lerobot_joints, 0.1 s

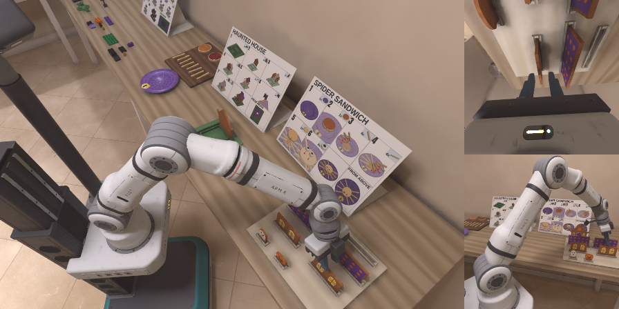R joints 11 33 90 -23 45 -117, 673 -182 102, 19 -32 -93, 86 52 0, 28. Torso joints 403. Base. Camera 433 -427 912, -1 62 -78, 100 -5 -5
{"j1.pos": 11.0, "j2.pos": 33.0, "j3.pos": 89.6, "j4.pos": -23.2, "j5.pos": 45.0, "j6.pos": -117.3, "grip.pos": 25, "t1.pos": 403.0, "forward.pos": 0.0, "left.pos": 0.0, "turn_left.pos": 0.0}

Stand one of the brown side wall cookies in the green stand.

{"j1.pos": 11.1, "j2.pos": 33.1, "j3.pos": 90.1, "j4.pos": -23.3, "j5.pos": 44.5, "j6.pos": -117.1, "grip.pos": 25, "t1.pos": 402.9, "forward.pos": 0.0, "left.pos": 0.0, "turn_left.pos": 0.0}
